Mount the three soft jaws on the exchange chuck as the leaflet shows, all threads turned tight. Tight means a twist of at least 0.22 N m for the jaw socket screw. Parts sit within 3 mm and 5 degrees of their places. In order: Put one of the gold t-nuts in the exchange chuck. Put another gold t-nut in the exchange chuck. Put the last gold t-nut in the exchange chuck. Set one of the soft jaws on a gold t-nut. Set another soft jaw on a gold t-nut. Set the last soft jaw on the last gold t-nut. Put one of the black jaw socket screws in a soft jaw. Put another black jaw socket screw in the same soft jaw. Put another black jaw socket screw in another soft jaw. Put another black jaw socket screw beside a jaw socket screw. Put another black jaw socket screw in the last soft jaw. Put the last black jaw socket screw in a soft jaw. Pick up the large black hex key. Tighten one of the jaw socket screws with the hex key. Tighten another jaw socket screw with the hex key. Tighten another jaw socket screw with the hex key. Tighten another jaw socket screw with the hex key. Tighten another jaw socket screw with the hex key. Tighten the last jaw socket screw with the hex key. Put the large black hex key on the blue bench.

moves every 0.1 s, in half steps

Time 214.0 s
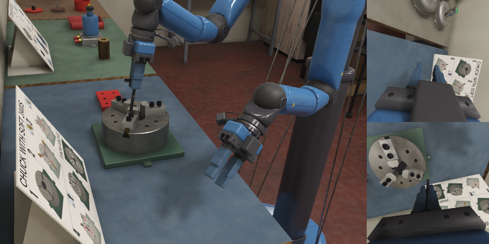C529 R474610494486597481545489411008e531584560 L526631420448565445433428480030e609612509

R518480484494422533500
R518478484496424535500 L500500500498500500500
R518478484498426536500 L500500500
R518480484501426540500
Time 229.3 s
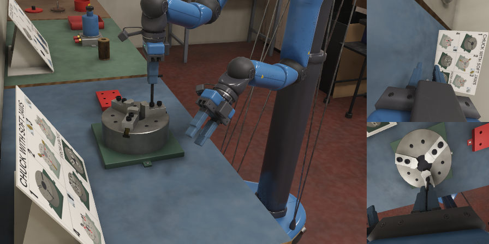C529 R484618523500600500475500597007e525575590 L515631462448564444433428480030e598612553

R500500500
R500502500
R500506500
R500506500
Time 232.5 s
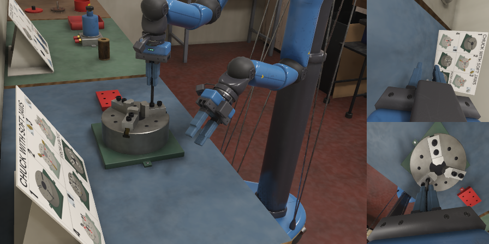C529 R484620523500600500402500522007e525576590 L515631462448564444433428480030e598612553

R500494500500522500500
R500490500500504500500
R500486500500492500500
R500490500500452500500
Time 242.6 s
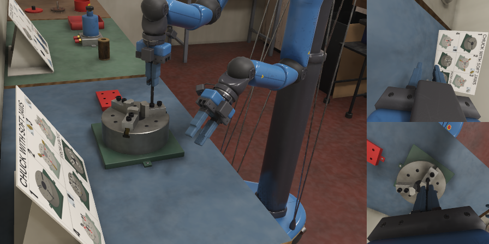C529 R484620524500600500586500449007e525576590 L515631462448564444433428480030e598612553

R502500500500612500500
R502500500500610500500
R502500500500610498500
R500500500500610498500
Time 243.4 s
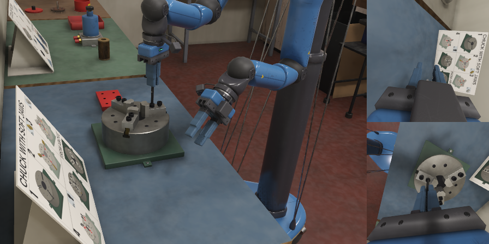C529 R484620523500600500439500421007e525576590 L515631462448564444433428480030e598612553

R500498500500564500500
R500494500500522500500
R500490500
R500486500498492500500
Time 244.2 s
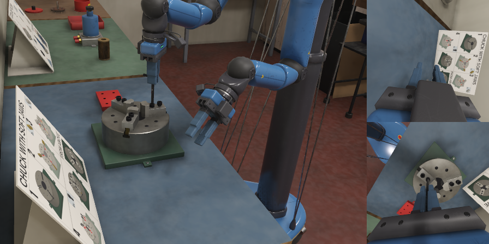C529 R484618524500600500481500402007e525576590 L515631462448564444433428480030e598612553

R500498500500392500500
R500498500500392500500
R500498502500392502500
R500500502500392502500
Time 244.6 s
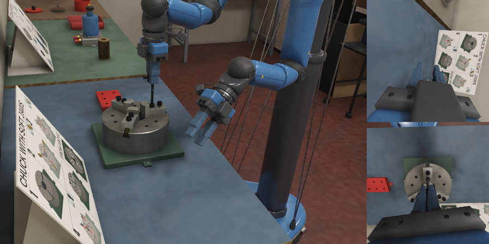C529 R484618524500600500560500420007e525576590 L515631462448564444433428480030e598612553

R500500502500392500500
R500498500500392500500
R498498500500392500500
R500500500500392500500
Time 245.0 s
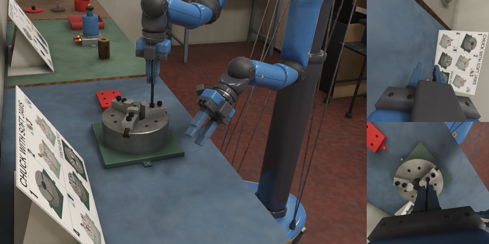C529 R484618524500600500599500490007e525576590 L515631462448564444433428480030e598612553

R500500500500392500500
R500498500500392502500
R500498500500392502500
R500500500500392500500
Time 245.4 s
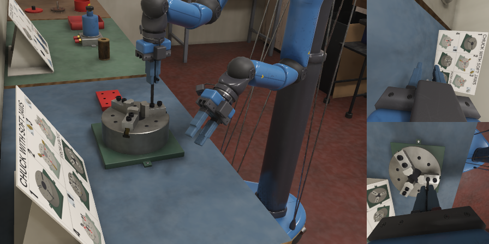C529 R484618524500600500575500566007e525576590 L515631462448564444433428480030e598612553

R500500500500392500500
R500498500500392500500
R500498500500392500500
R500498498500398500500
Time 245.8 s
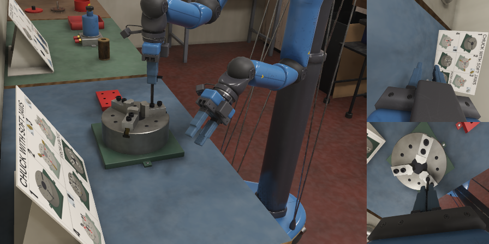C529 R484618523500600500502500600007e525575590 L515631462448564444433428480030e598612553

R500500500500428500500
R500502500500462500500
R500504500500484500500
R500504500
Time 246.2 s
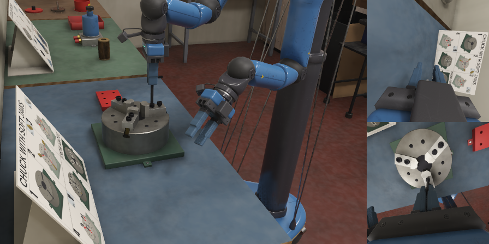C529 R483619523500600500475500597007e525575590 L515631462448564444433428480030e598612553

R502506500
R502506502
hold
hold
R502502500
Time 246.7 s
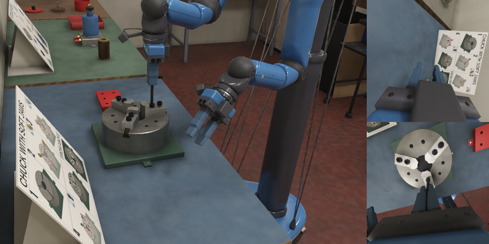C529 R484619523499600500475500597007e525575590 L515631463448564444433428480030e598612553

R502496502
hold
R500496500
R500500500
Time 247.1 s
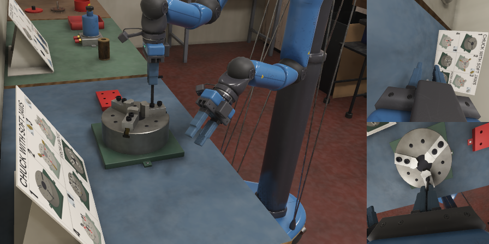C529 R484619523500600500475500597007e525575590 L515631462448564444433428480030e598612553

R502502500
R502506500
R500506500
hold
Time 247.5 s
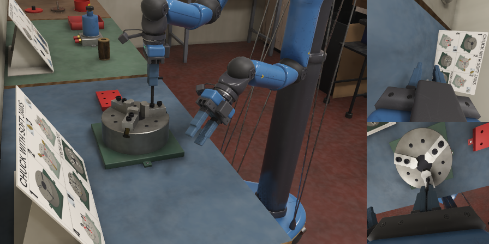C529 R484620523500600500475500597007e525576590 L515631462448564444433428480030e598612553

hold
hold
R500500502500546500500
R500502502500592500500
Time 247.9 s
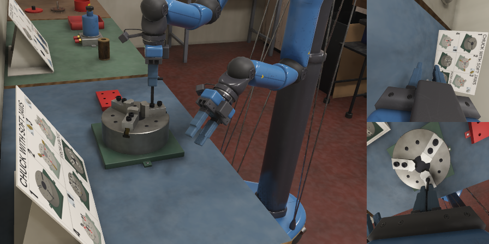C529 R484620523500600500499500600007e525576590 L515631462448564444433428480030e598612553

R500502502500606500500
R500502502500606500500
R502500502500606500500
R502500502500608500500
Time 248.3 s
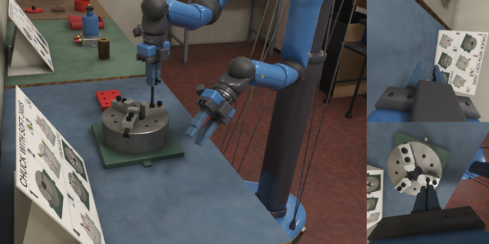C529 R484620524500600500573501569007e525576591 L515631462448564444433428480030e598612553

R502500500500608498500
R500500500500608498500
R500500500500608500500
R502500500500608500500
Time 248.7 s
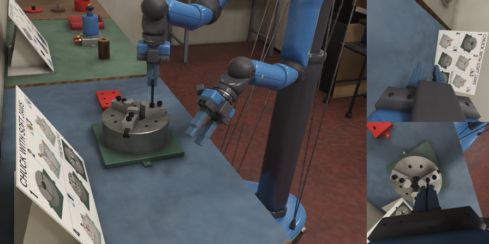C529 R484620524500600500600500493007e525576591 L515631462448564444433428480030e598612553

R502500500500606500500
R502500500500606498500
R502500500500608498500
R502500500500608500500
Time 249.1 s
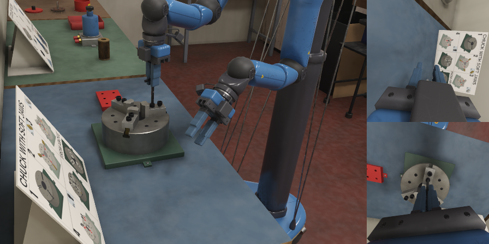C529 R484620524500600500563500422007e525576590 L515631462448564444433428480030e598612553

R502500500500608500500
R502500500500608500500
R500500500500608500500
R500500500500602498500
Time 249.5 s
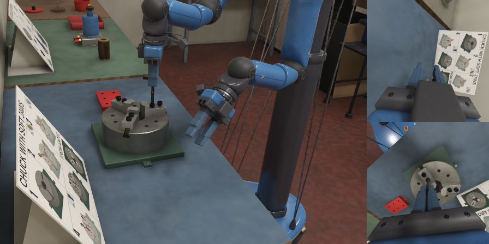C529 R484620524500600501497501400008e525576590 L515631462448564444433428480030e598612553

R502500500498564498500
R502500500498524500500
hold
hold
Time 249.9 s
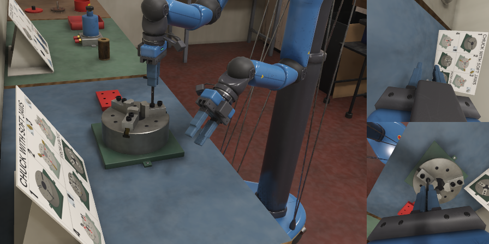C529 R484620524500600500469500405008e525576590 L515631463448564444433428480030e598612553

R502500500500484500500
R502498500500470500500
R500492500500476500500
R500482498500484498500
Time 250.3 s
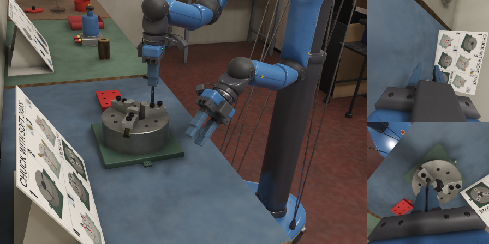C529 R484620524500600501485501401008e526576590 L515631462448564444433428480030e598612553

R497476492498468498500
R494470485498446500500
R487470473498430502500
R483470464497420504500
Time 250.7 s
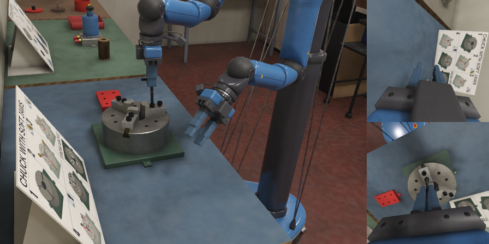C529 R483620521502600503527503404008e524572588 L515631463448564444433428480030e598612553

R488470467493412505500
R498476480492406503500
R508502501498404500500
R509502507500402500500
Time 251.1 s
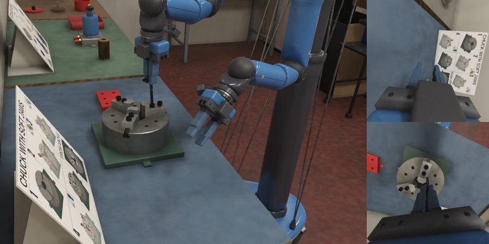C529 R483616518500600500584500445008e524569586 L515631462448564444433428480030e598612553

R509500511500400500500
R512500513502398500500
R514500512502398500500
R516500512500398500500
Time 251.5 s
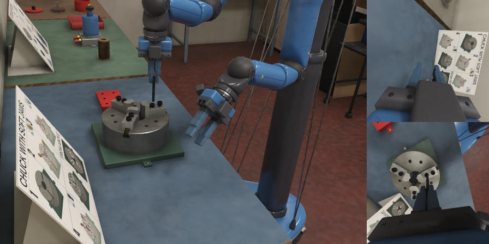C529 R485616521500600500598500520007e525572587 L515631463448564444433428480030e598612553

R516500512500396500500
R516500512500394500500
R516500514500394500500
R514498514500396500500
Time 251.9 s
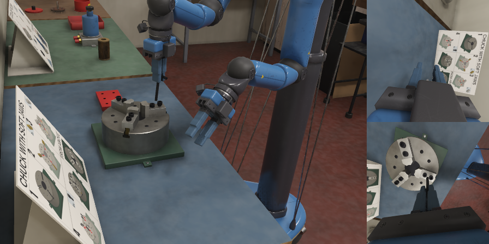C529 R489616523500600500553500585007e527577590 L515631462448564444433428480030e598612553

R514500514500394500500
R514500512500398500500
R513500510500412500500
R511498509500430500500
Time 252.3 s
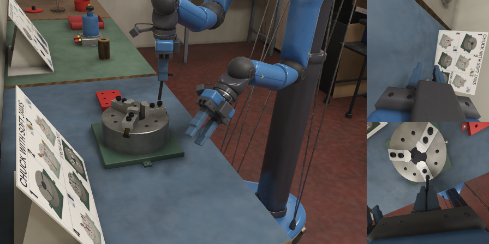C529 R492616526500600500485500599007e529581592 L515631462448564444433428480030e598612553

R507500507500454500500
R502500504500472500500
R502498502500486500500
hold
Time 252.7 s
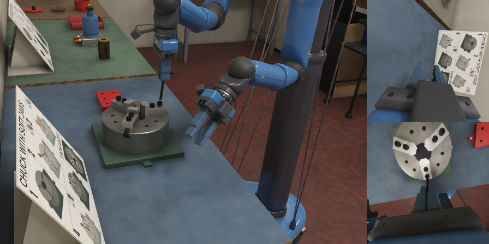C529 R492616527500600500466500594007e530582593 L515631462448564444433428480030e598612553

R500500500500498500500
hold
hold
hold
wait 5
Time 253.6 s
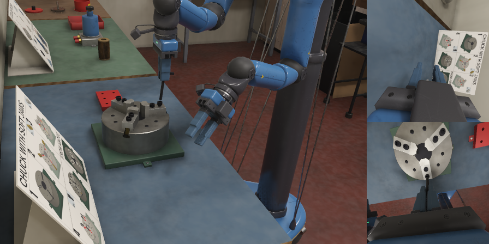C529 R492616527500600500466500594007e530582593 L515631462448564444433428480030e598612553

R498500500500520500500
R496502499500540500500
R494504497500546500500
R494504497500542500500
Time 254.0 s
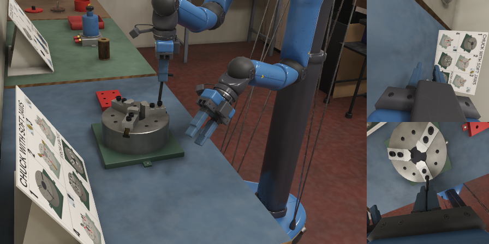C529 R491617526500600500493500600007e529581593 L515631462448564444433428480030e598612553

R496502497500526500500
hold
R500502500
R500504502
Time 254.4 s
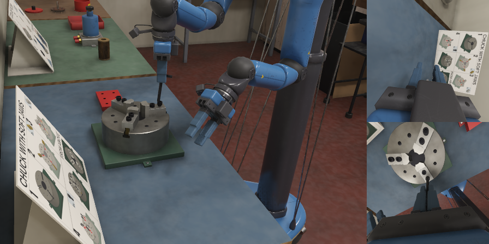C529 R491618526500600500500500600007e529581592 L515631462448564444433428480030e598612553

R500506502
R500508502
R500512500
R500514500
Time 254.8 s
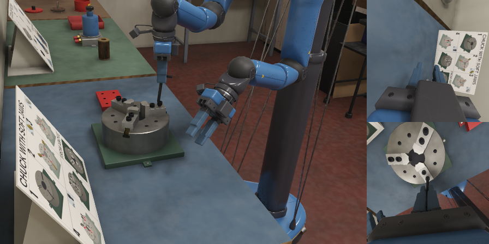C529 R491618526500600500500500600007e529581593 L515631463448564444433428480030e598612553

hold
hold
R500506502
R500498502
R500496502502500500500
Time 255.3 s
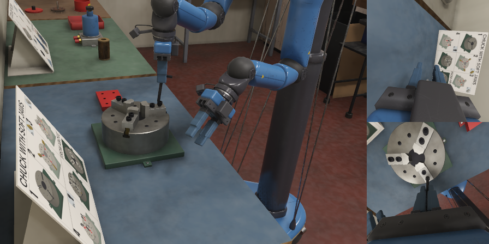C529 R491618526500600499500501600007e529581593 L515631463448564444433428480030e598612553

hold
R502498500
R502502500
R500506500
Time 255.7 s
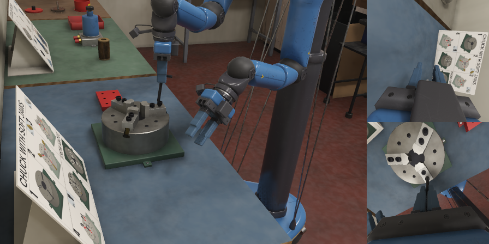C529 R491618526500600500500500600007e529581592 L515631462448564444433428480030e598612553

R500506500
hold
hold
R500502500
R500496500
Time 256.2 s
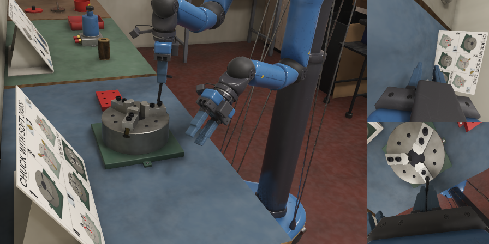C529 R491618526500600500500500600007e529581592 L515631463448564444433428480030e598612553

hold
R500496500
R500500500
R500504500
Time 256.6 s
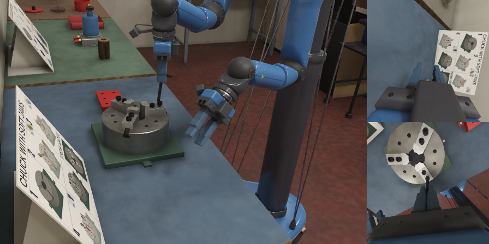C529 R491618526500600500500500600007e529581592 L515631462448564444433428480030e598612553

R500506500
R500506500
hold
hold
R500500500
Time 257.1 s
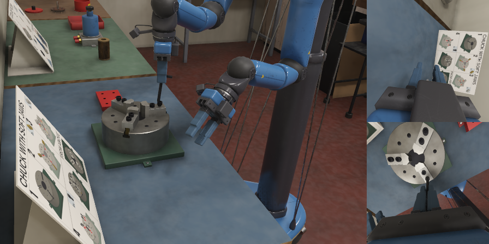C529 R491618526500600500500500600007e529580592 L515631463448564444433428480030e598612553

R500494502500498500500
R504490503500484500500
R509492505500468500500
R513496504500462500500
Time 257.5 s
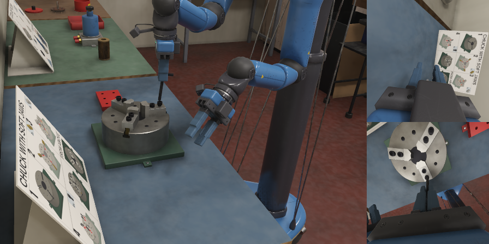C529 R491617526500600500488500599007e530581593 L515631462448564444433428480030e598612553

R511496505500464500500
R506498503500474500500
R504498501500484500500
R502498502500492500500
